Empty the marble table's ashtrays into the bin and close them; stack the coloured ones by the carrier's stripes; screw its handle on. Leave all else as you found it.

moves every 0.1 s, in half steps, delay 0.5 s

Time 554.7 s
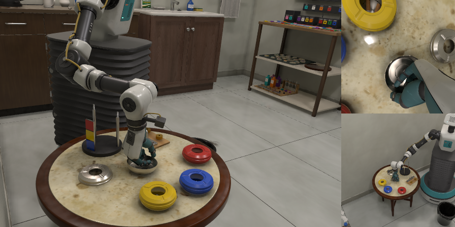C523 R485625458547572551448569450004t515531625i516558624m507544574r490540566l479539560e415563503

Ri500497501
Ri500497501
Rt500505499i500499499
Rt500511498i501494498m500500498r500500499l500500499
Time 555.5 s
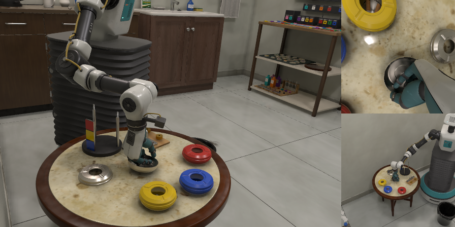C523 R485625458547572551448569450003t515531625i516554626m506543574r490540566l479539560e415563503

Rm500500497l501501498
Rm500500497r500501498l500501498
Rr500501498l500501498
Rt501508498
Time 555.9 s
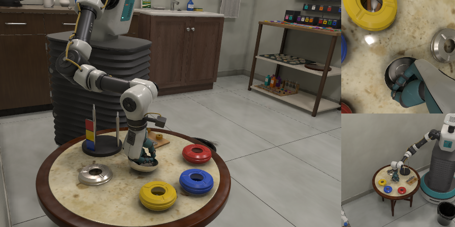C523 R485625458547572551448569450000t515535624i517548624m507543571r490540564l479539557e415563503

hold
hold
R496496502
R496492500t501505499i500503501m500500502r500500502l500500501
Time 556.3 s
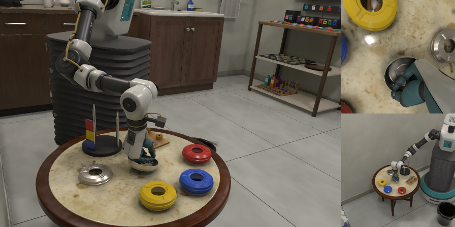C523 R485625458547572551449569450000t515535624i517548623m507544568r490540561l479540555e415563503

R498490500t500500499i498509502m500501504r500500504l501499504
R498490502t500496500i498512502m500500506l500499503
R500488502t500495500i498510501m500500506l500500503
R498488502i499508501m500499503r500500502l500500502
R500490502i499506501m500500502
R498490502r500500502
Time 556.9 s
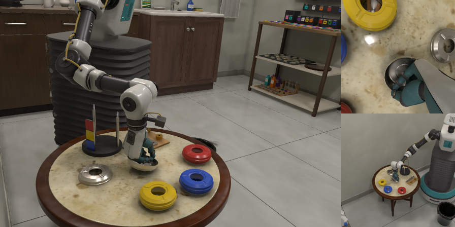C523 R485624458547572551448569450000t515537624i517548623m507543567r490541560l479541554e415563502

Rl500499501
Ri500501500r500499501
Ri500499500
Ri500498500
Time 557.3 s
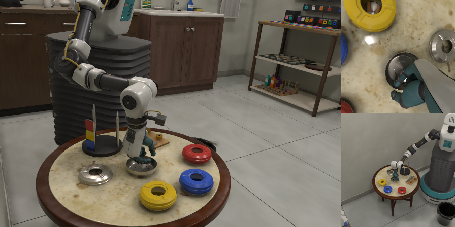C523 R485623458547572551448569450003t515533624i516559625m507543574r490541564l478540558e414563502

hold
R500496502494496504500
R502496504484490510500
R502496506476484516500
R502496506472482518500
R502498506476484516500
